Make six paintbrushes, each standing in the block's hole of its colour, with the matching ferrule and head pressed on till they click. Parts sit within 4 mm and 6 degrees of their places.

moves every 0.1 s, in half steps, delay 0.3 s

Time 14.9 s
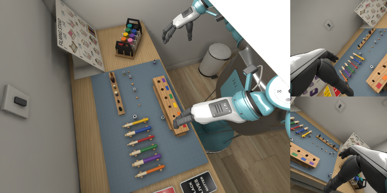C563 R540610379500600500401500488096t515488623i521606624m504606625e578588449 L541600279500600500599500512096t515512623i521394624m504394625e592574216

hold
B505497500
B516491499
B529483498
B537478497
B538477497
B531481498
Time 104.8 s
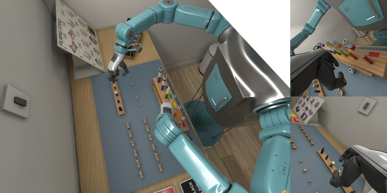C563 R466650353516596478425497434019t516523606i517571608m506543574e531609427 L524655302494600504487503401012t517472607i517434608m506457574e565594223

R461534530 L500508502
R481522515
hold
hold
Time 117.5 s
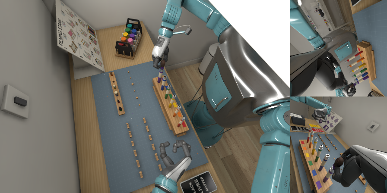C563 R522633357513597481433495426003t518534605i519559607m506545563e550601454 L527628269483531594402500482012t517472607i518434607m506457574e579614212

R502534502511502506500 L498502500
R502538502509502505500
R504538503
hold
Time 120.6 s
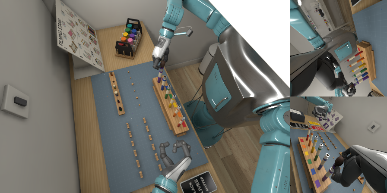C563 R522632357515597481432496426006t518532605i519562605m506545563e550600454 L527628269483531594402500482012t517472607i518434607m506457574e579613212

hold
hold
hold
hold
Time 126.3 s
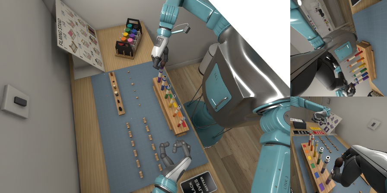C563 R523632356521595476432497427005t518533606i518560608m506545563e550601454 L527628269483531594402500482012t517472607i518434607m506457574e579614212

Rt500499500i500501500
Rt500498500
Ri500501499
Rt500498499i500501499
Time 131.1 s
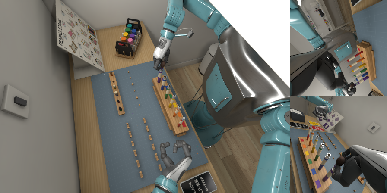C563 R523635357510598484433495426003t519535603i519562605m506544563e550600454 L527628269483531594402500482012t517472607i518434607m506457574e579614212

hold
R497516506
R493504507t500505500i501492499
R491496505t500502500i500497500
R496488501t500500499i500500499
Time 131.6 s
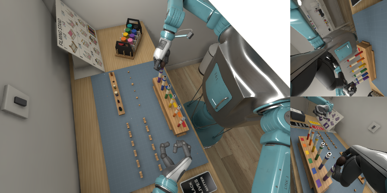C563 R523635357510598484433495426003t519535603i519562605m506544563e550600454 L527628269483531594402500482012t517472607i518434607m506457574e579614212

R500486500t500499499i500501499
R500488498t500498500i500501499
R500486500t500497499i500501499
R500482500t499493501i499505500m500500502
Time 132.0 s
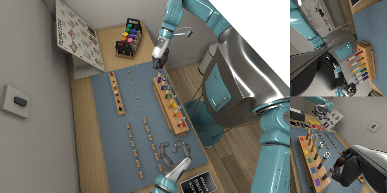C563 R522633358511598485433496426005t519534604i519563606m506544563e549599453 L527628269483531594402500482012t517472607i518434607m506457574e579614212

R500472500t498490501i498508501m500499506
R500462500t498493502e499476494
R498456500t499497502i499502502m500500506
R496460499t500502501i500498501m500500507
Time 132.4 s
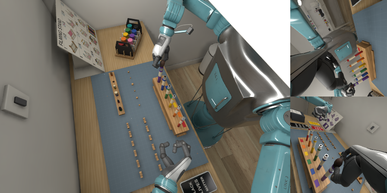C563 R522629358511598485433496426015t518526604i518568606m506544565e549598453 L527628269483531594402500482012t517472607i518434607m506457574e579613212

R481486495t500503501i500496501
R459514488t500503500i500498499m500500502
R436536480502500500500t500501500i500498500m500500501
R421546476i500498499m499500500
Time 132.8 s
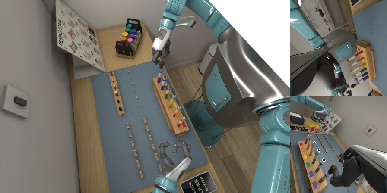C563 R520622357511598485433496426016t517525606i517569608m506543574e548594451 L527628269483531594402500482012t517472607i518434607m506457574e579614212

R415550475t500504498i501494498m500500497
R413550476500500502500t500501500i500499500m500501500e468520461
R415550475t500499501i500501501m500500501e468518457
R413552474t500498501e469522453
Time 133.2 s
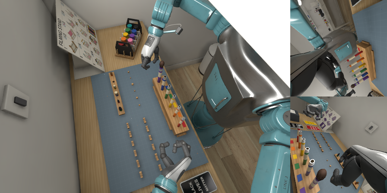C563 R505630353511598486433497426012t517527606i518566606m506543573e541598444 L527628269483531594402500482012t517472607i518434607m506457574e579614212

R413552474
R413550474
R413550474501500504500
R413550474
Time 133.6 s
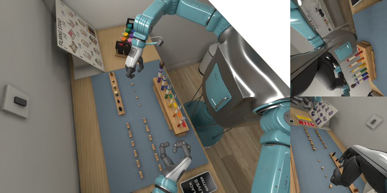C563 R487641348511598486433497426013t517527606i518567607m506543574e535603434 L527628269483531594402500482012t517472607i518434607m506457574e579613212

R415548475
R421546476
R440544483
R465538489
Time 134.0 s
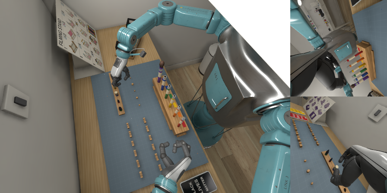C563 R469651343510599487433497426013t517526606i518567607m506543574e529609420 L527628269483531594402500482012t517472607i518434607m506457574e579613212

R484522496
hold
hold
hold
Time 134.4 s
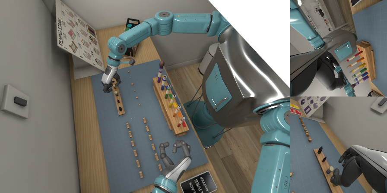C563 R461658340510599487433497426013t517526606i518567607m506543574e527613410 L527628269483531594402500482012t517472607i518434607m506457574e579613212

hold
R503516494
R508532489e500508500
R507548491
R503550496t500502500i500498500
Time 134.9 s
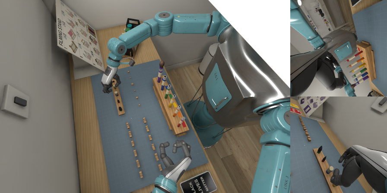C563 R461659340509599487433496426013t517526606i518567607m506543574e527614410 L527628269483531594402500482012t517472607i518434607m506457574e579613212

R500544500t500505500i500495500
R500532500
R500516500i501495500
Rt501502500i501495500
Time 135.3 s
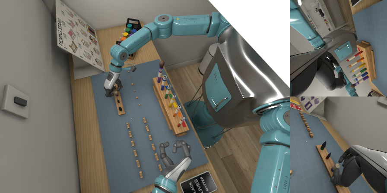C563 R462669338509599487433496426011t517528606i518565608m506543574e527618410 L527628269483531594402500482012t517472607i518434607m506457574e579614212

R500500500i500495500
Rt500502500i500495500
Rt500501499i500498499m500500499
Rt500503498i501497497m500500497
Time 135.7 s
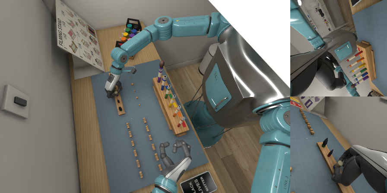C563 R462671338509599487433496426005t518532606i518559608m506543574e527619410 L527628269483531594402500482012t517472607i518434607m506457574e579614212

Rt500505497i501496496m500500497
R500496500m500500497
R502474500t500505498i501493498m500500497
R506446499m500500497
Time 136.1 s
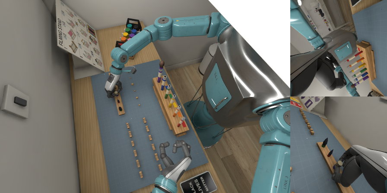C563 R462671338509599487433496426003t518533605i519558607m506543572e527619410 L527628269483531594402500482012t517472607i518434607m506457574e579614212

R522420501m500500497
R542410504502500500500t501506498m500500497e505446545
R556406507t501506497i502492496m500500497e510442552
R564408506502500500500t501507496i502491495m500500497e511444546
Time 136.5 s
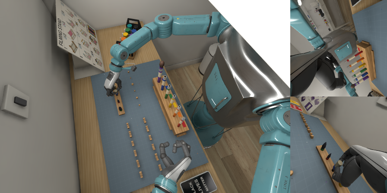C563 R464662338509599487433496426002t518534606i518558608m506543568e527615413 L527628269483531594402500482012t517472607i518434607m506457574e579614212

R566410506502500500500t501509496i502490495
R568414505502500502500m500501498
R574418505i501490494
R582426507502500500500t501509495m500501499
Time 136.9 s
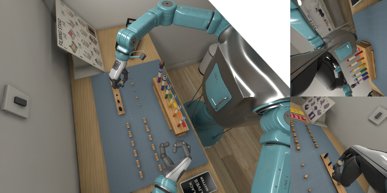C563 R476642340508599488433496426002t518534606i519558608m506543564e529603423 L527628269483531594402500482012t517472607i518434607m506457574e579613212

R590440508e521456534
R598454509502500500500
R606472510
R610484509502498500500
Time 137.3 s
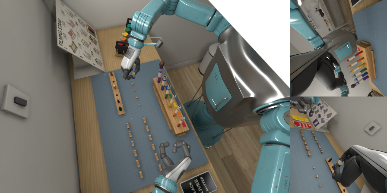C563 R493627341506599489433496426002t518534606i518558608m506545563e533594430 L527628269483531594402500482012t517472607i518434607m506457574e579614212

R608502509502498500500
R602514508502500500500
R576526506
R546530503e505502509
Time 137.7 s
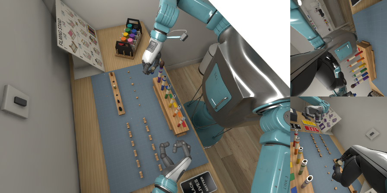C563 R515623343505599490433496426002t518534606i518558608m506545563e538590437 L527628269483531594402500482012t517472607i518434607m506457574e579614212

R520522501
hold
R500502500
hold
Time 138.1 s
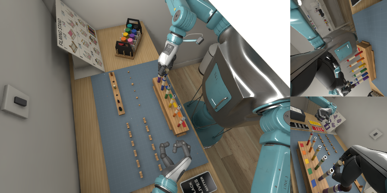C563 R527628344504599491433496426002t518534606i518558608m506545563e539590440 L527628269483531594402500482012t517472607i518434607m506457574e579614212

hold
hold
R498508502498500502500
R495514503
R495516503
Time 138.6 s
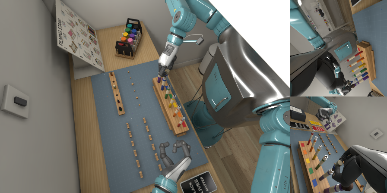C563 R527628344505599491433496426002t518534606i518558608m506545563e539590440 L527628269483531594402500482012t517472607i518434607m506457574e579614212

R498512500
R500508498
R500508500
R502510500
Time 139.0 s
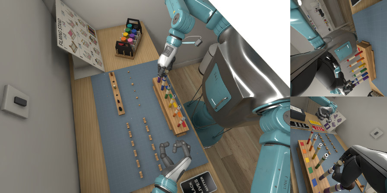C563 R526631344504599490433495426002t518534606i518558608m506545563e540592441 L527628269483531594402500482012t517472607i518434607m506457574e579614212

R502512498500500500500
R502510498
hold
hold
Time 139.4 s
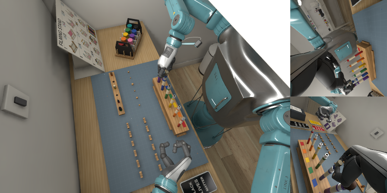C563 R526632344504599489433495426002t518534605i518558607m506545563e539593440 L527628269483531594402500482012t517472607i518434607m506457574e579614212

hold
hold
R502512500504500503500t500508497
R502514500507500507500
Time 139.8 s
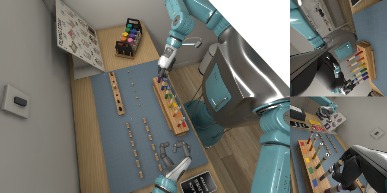C563 R526632344504599489433494426002t518534605i518558607m506545563e539593440 L527628269483531594402500482012t517472607i518434607m506457574e579614212

R504518501509500507500
R502522500509500507500
R502526502509502507500
R504530503509502507500
R503536505508500503500
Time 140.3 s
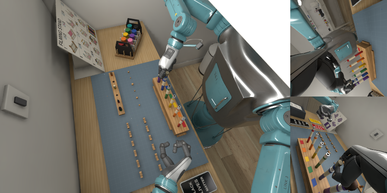C563 R526633344499600493433494426002t518535605i518558607m506545563e538592438 L527628269483531594402500482012t517472607i518434607m506457574e579614212

R501540504506500501500
R501540506
R501534504
hold
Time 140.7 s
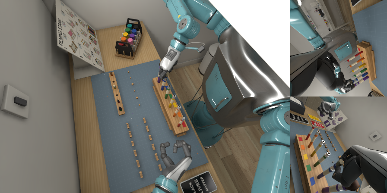C563 R527635344494600496433493426001t517535604i519559605m506545563e537592437 L527628269483531594402500482012t517472607i518434607m506457574e579614212

hold
hold
R499522504
R497510504t501505499i501491498
R495500503t500502499i500497499
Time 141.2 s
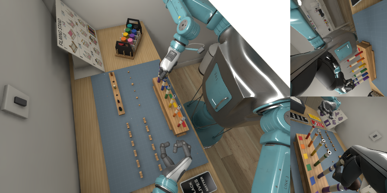C563 R526635344493600496433492426001t517535603i519559605m506545563e537592437 L527628269483531594402500482012t517472607i518434607m506457574e578614212

R493492503t500500499i500500499
R495490503502500500500t500499499i500502499
R498488502t500497500e504486501
R500486500t500497500i500502500
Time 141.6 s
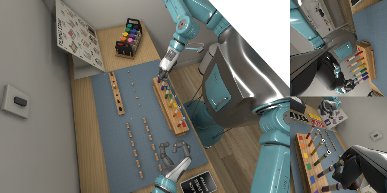C563 R526634344494600498433495426002t518535604i518560606m506545563e537591437 L527628269483531594402500482012t517472607i518434607m506457574e579614212

R500480500t499495500i499504500
R500468500m500500501
R496460497t500497501i500502501m500499505
R478482488t500498502i499502502m500500506
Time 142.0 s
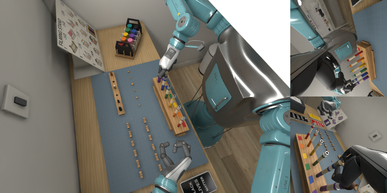C563 R526631345494600498433495426007t517531604i518563605m506545563e538589437 L527628269483531594402500482012t517472607i518434607m506457574e579614212

R453514477498500498500m500500506
R428538467497500495500m500500506
R415548459497500495500t500499501m500499505e473532463
R410558456497500495500e472534457
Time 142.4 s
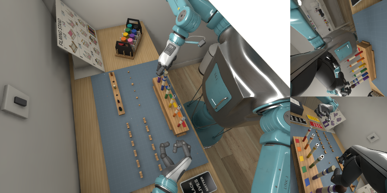C563 R521627342495600498433495426012t517528605i517566607m506544569e537588435 L527628269483531594402500482012t517472607i518434607m506457574e579614212

R406574453499500494500t502497505e471542453
R402558454496500497500t501499502e474540447
R408550455496500497500e477536442
R408550455494500497500e479538438
